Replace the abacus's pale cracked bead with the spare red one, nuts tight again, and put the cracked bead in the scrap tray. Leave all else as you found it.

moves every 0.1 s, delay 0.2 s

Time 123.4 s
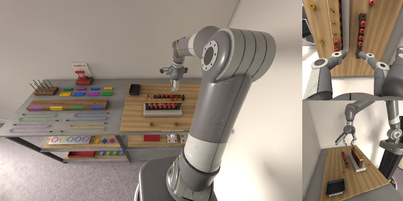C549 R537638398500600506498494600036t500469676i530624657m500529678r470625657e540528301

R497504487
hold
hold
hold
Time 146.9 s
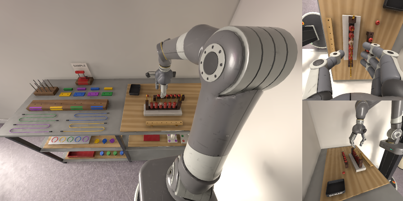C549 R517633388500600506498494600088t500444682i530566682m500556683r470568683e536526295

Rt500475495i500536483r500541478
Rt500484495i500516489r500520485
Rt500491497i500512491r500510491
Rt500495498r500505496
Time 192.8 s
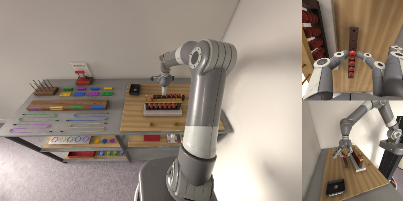C549 R522653414500600506498494600021t500476675i530609669m500521677r470612667e542542326

R488459475i500495503r500492505
R483473467i500495503r500492505
R479489458
R478501455i500497502
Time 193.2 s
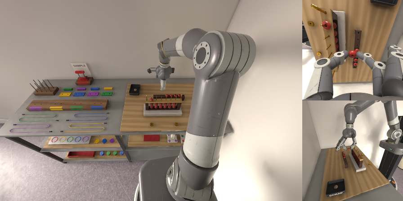C549 R517638404500600506498494600021t500476675i530605672m500521677r470603673e539532311

R482506464
R489507477
R495505490
R499501497i500501499
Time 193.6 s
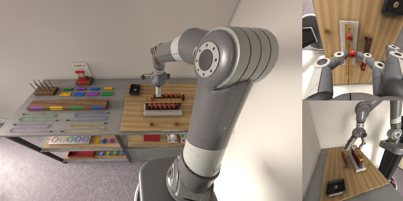C549 R509640389500600506498494600021t500476675i530603673m500521677r470600675e536527300

hold
hold
Ri500498501
hold
R500501500
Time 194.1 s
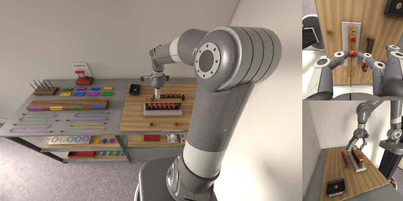C549 R509640388500600506498494600021t500476675i530602674m500521677r470600675e535527299

R500504500
R500507500
R500507500
R500508500
R500512500
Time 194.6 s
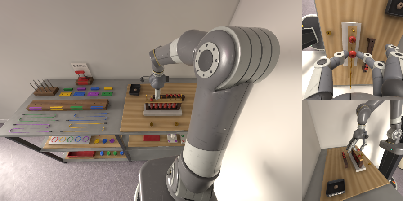C549 R509642388500600506498494600021t500476675i530601674m500521677r470600675e535528300

R500516500
R500518500
R500516500t500506499i500499500m500492498
R500510500t500502499m500497499
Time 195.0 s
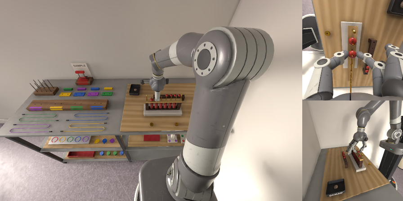C549 R509648388500600505498495600021t500476675i530601674m500521677r470600675e536529304

R500504500t500499500i500501500m500501500
Rt500498500i500501500m500502500
R500500500t500497500m500503500
Rt500496500m500504500
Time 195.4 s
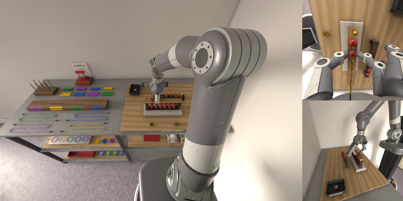C549 R509652388500600506498494600025t500474676i530602674m500523678r470600675e536529305

Rt500495500i500511493m500505500r500512493
Ri500513492r500515491
R500499500i500513491m500503500r500514491
R500492500i500510492r500509493
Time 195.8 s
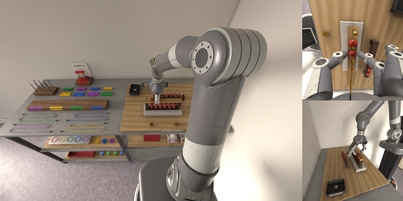C549 R509652388500600506498494600034t500470676i530609669m500527678r470609670e536529305

R500483500i500506495r500506495
R504473505i500508494r500506495
R510467513r500506496
R519471524r500506495e509503505
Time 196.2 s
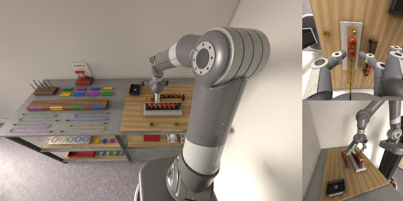C549 R509647388500600506498494600036t500469676i530614666m500529678r470614666e536528302

R527482533i500505496r500505496
R529500536i500505496r500507494
R525516532i500505496
R522531528i500503497
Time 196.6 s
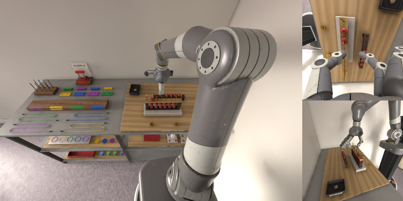C549 R518636400500600506498494600036t500469676i530621661m500529678r470621661e540531308

R520542525
R518546523
R516544521
R511536515
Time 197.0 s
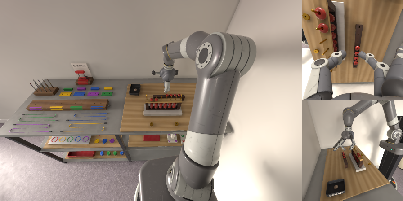C549 R528651412500600505498495600036t500469676i530624658m500529678r470624657e544540323

R506526508
R502514503
hold
hold
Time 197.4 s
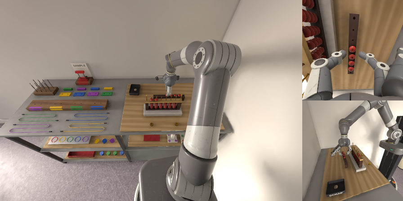C549 R532665418500600505498495600036t500469676i530624657m500529678r470625657e546546330

hold
hold
R500507500
R500515499
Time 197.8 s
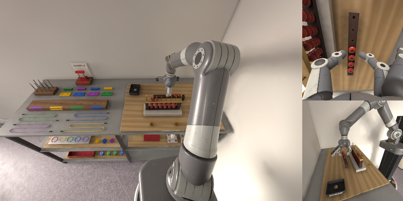C549 R532665418500600506498494600036t500469676i530624657m500529678r470625657e546546330

R500518500
R500515500t500504500m500496500
R501509499t500507500m500494500
Rt500503499i500499501m500495499r500499501
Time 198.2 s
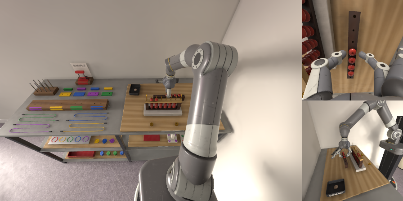C549 R532671418500600505498495600036t500469676i530624657m500529678r470625657e546548333

R500501500t500502500i500501500m500498500r500500499
Rt500505500m500496500
R500500500t500504501r500501499
Rt500504500m500496500
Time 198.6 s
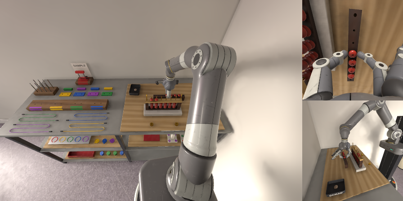C549 R532673418500600506498494600027t500473675i530625657m500524678r470623659e546549333

Rt500501499m500498499
Rt500503498i500498501m500493497r500501499
R500498500t500506497i500494505m500489496r500496503
R500489500t500507498i500491507r500492507
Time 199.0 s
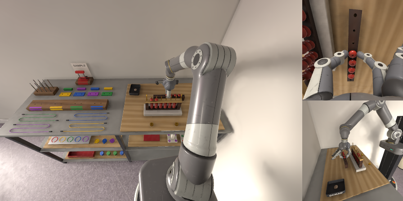C549 R532673418500600506498494600023t500475676i530624658m500523678r470622659e547549333

R499476499i500492506m500490497r500491507
R497461495i500495504r500494505
R495449490i500498501m500490497r500495503e498479474
R493445485r500496502e497477470
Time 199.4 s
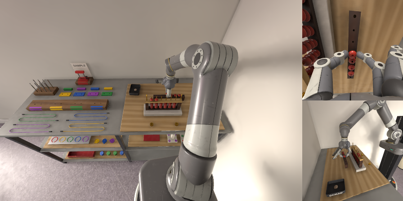C549 R532665417500600506498494600021t500476675i530610669m500521677r470613667e546544328

R491447482
R487459475i500502498r500502499
R483473467
R479489459
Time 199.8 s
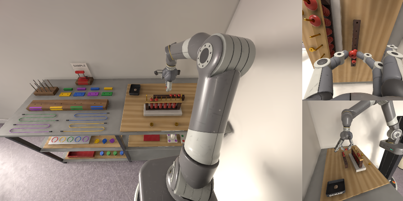C549 R529642410500600507498493600021t500476675i530604673m500521677r470603673e543534314

R477500455
R481506464
R488507476
R495505489
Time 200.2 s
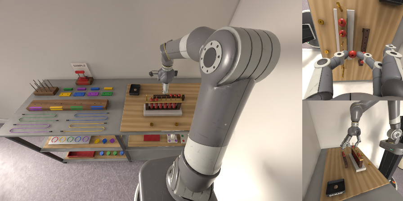C549 R519639391500600507498493600021t500476675i530602674m500521677r470607671e538527300

hold
hold
hold
hold
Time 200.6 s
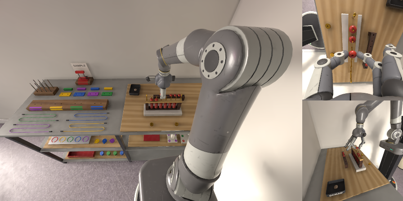C549 R517640388500600506498494600021t500476675i530602674m500521677r470607671e537527298

R500503500
R500507500
R500509500
R500508500
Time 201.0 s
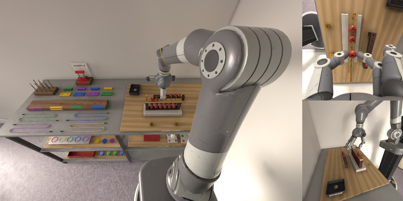C549 R517641388500600506498494600021t500476675i530602674m500521677r470607671e538527299

R500511500
R501516500
R501518500
R500517500t500505498i500505497m500492498
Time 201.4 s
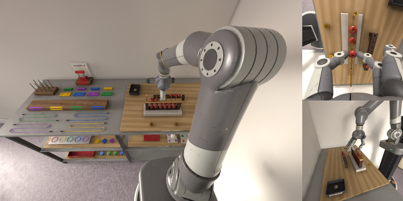C549 R517647388500600506498494600021t500476675i530602674m500521677r470607671e538528301

R500510500t500502499i500502499m500497499
R500504499t500499500i500501500m500501500
Rt500498500m500502500
Rt500497500m500503500
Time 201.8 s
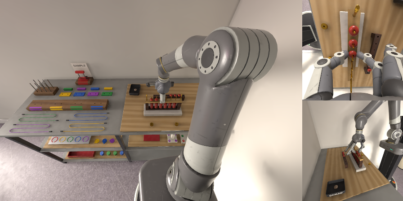C549 R518652388500600506498494600022t500476675i530603673m500522678r470607671e538529304

Rt500495500i500498501m500504500
Rt500495500i500511493m500505500r500508494
Ri500516489r500507495
R500498500i500516489r500513490
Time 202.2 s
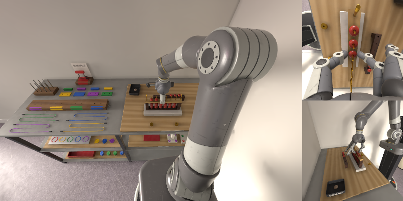C549 R517652388500600506498494600030t500472676i530602674m500525678r470607671e538529304

R500490500i500512491
R501481501i500506495r500507494
R505471507i500505495r500505496
R512467516i500504496r500505496
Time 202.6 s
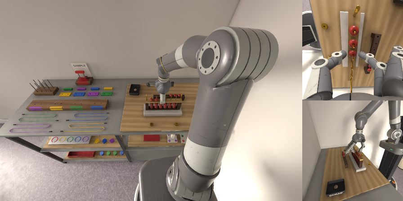C549 R517649388500600506498494600035t500469676i530619662m500528678r470618663e538528301

R521474527r500508493
R527485535i500503498r500505496
R527503535r500504497
R525519531
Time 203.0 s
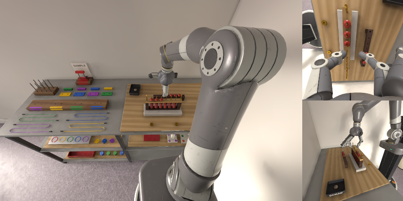C549 R526636399500600506498494600036t500469676i530624657m500528678r470623659e540529305

R521533528e516519532
R519543525
R518546523
R516543520
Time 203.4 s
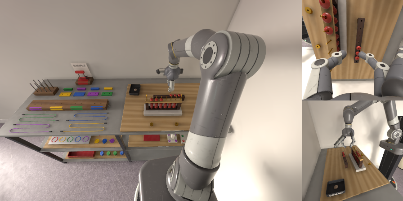C549 R535647410500600505498495600036t500469676i530625657m500529678r470624658e547538320

R510534513
R505523507
R501511502
R500503500
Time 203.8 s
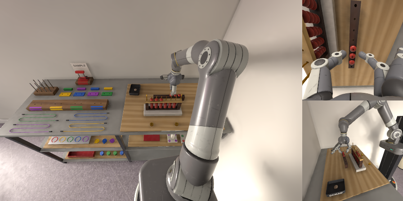C549 R541664418500600505498495600036t500469676i530625657m500529678r470624658e550546329

hold
hold
hold
R500507500
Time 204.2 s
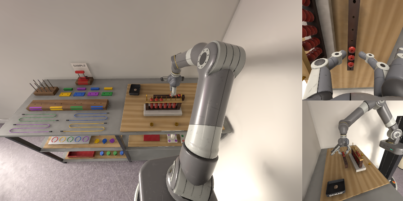C549 R541665418500600506498494600036t500469676i530625657m500529678r470624658e550546329

R500515499
R500518499
R500515500t500504500m500496500
R500508500t500507500m500494500
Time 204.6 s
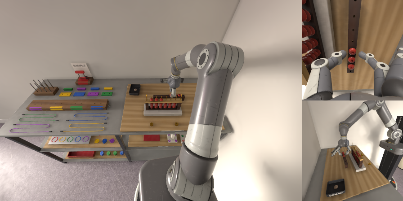C549 R541671418500600505498495600036t500469676i530625657m500529678r470624658e550548331

R500503500t500503499i500499501m500496499r500499500
Rt500502500i500500499m500498500r500501499
Rt500504500i500500499m500496500
R500500500t500503501i500501499m500497501
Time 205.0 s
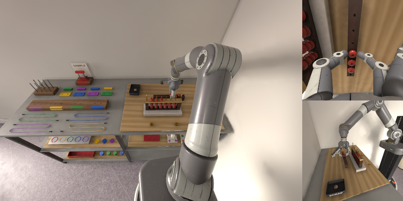C549 R541673418500600506498494600027t500474675i530624658m500524677r470621660e550549332

Rt500504501m500496501
Rt500501499i500500501m500498499r500502498
Rt500503498i500495505m500493497r500499500
R500498500t500506497i500493506m500490495r500495504
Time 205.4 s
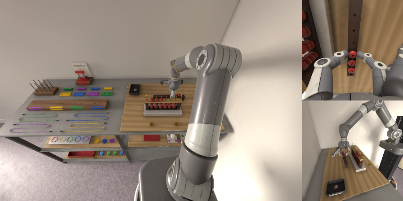C549 R541673418500600506498494600022t500476676i530626656m500522679r470623659e550549332

R500489500i500490508r500492506
R499477499t500507498i500490508m500490497r500493505
R497461495i500493505r500495503
R495449490i500497502r500499501
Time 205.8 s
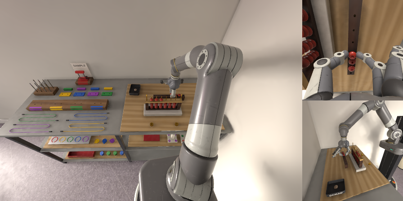C549 R541668418500600506498494600020t500476675i530612667m500520677r470610669e550547330

R493444485i500498501
R491447482i500496502r500503498
R487459475
R483473466i500494503
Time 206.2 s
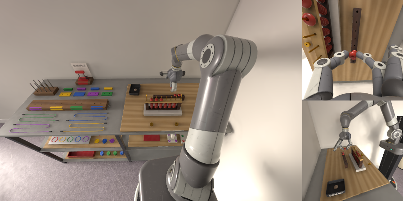C549 R538645412500600507498493600020t500477675i530608670m500520677r470608671e546536317

R479488458i500494503r500501499
R477500454i500494503
R482507463i500494503
R489507477i500494503
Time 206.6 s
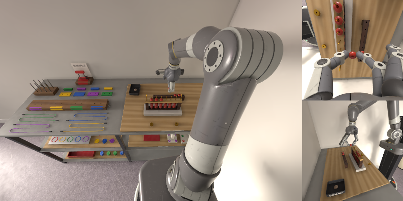C549 R528638392500600507498493600020t500477675i530600674m500520677r470604673e541528301

R495505490
hold
hold
hold
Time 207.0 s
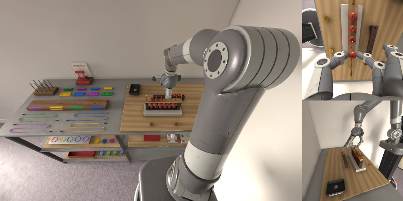C549 R526640388500600506498494600020t500477675i530596676m500520677r470603673e539526297

R499503500
R497506499
R498508499
R499509500
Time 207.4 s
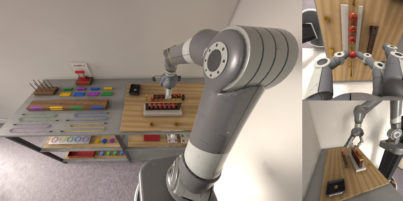C549 R525642388500600506498494600020t500477675i530596676m500520677r470603673e539527297

R500512500
R500515500
R500518500
R500517500t500504499i500499500m500493498r500504498e506503509
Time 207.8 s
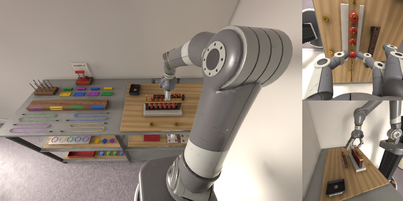C549 R525647388500600505498495600020t500477675i530596676m500520677r470603673e539528300

R500511500t500501499m500497499r500501499
R501504500t500499500i500501500m500501500r500499500
Rt500498500i500501500m500502500r500499501
Rt500497500m500503500
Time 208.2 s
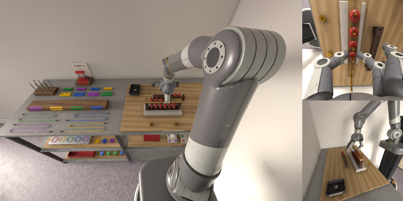C549 R525652388500600506498494600022t500476675i530595676m500521678r470603673e541529303

Rt500496500m500504500
Rt500495500i500514492m500506500r500510493
Ri500517490r500511492
R500498500i500516490r500516488
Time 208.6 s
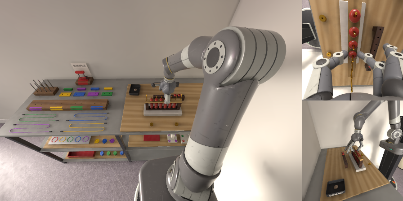C549 R525652388500600506498494600029t500472675i530598675m500525678r470605672e541529303

R500490500t500498501i500516489r500512491
R501481501i500513490r500510492
R505471507i500510492r500506495
R512467515
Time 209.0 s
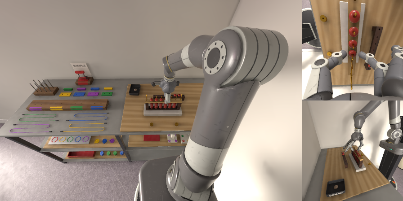C549 R525648388500600506498494600036t500469676i530620661m500528678r470622660e540528301

R521474526i500505496
R528485535r500501499
R529503536i500503497
R525519532
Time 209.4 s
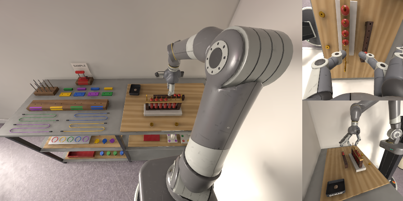C549 R536636401500600506498494600036t500469676i530624657m500529678r470624658e543529304

R521533527
R519543524r500502498
R518546523
R516543521
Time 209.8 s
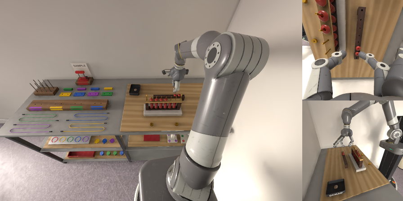C549 R544649411500600505498495600036t500469676i530625657m500529678r470623659e549538319

R511534514
R506524507
R501512502
hold
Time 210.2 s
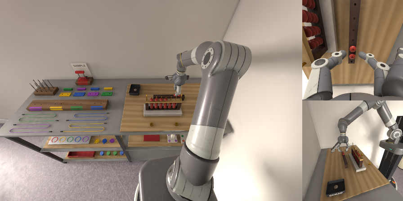C549 R550665418500600505499495600036t500469676i530625657m500529678r470623659e553546329

hold
R500500500
hold
hold
hold
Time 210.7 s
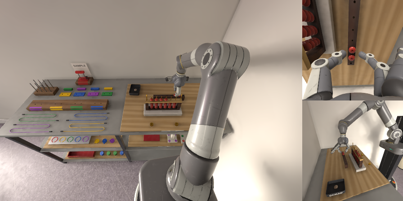C549 R549665418500600506498494600036t500469676i530625657m500529678r470623659e553547329

R500507500
R500515500
R500518500
R500515500t500505500m500497501r500502498e505506505
R500508500t500506500m500490501
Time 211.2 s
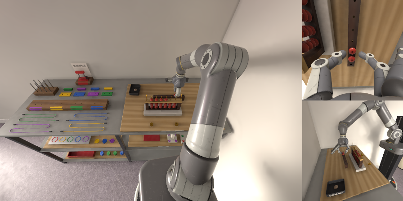C549 R549671418500600505498494600036t500469676i530625657m500529678r470623659e553549331

R500503500m500491500
Rt500506500m500494500
Rt500501500
Rt500503499i500498501m500494498r500502498
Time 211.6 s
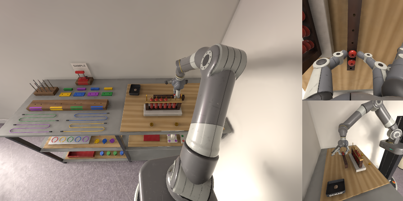C549 R549673418500600506498494600024t500474676i530625657m500521679r470622659e554550332

Rt500506498i500493506m500489496r500499501
Rt500508497i500493506m500487495r500494505
Ri500492506r500491507
R500498500t500509497i500492506m500488496r500491507
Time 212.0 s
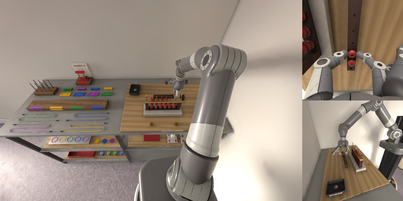C549 R549673418500600506498494600022t500475676i530621660m500520678r470621661e554550332

R500489500i500492506r500493505
R500477499i500492505r500493504
R498461494i500492505
R495448490i500492505r500494503
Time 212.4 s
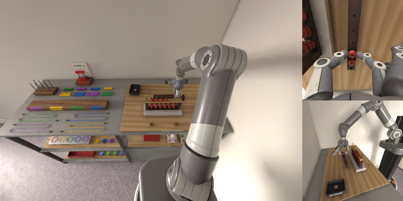C549 R549668418500600506498494600021t500475676i530610668m500520678r470610669e554548330

R492444486i500492505r500492504
R491447482i500492504r500492505
R488459474i500493503r500492504
R483473466
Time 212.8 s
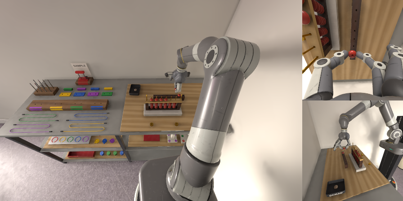C549 R547647413500600506498494600021t500475676i530602673m500520678r470602673e549537317

R479489458i500496502
R477501454r500498501
R482506463
R489506477
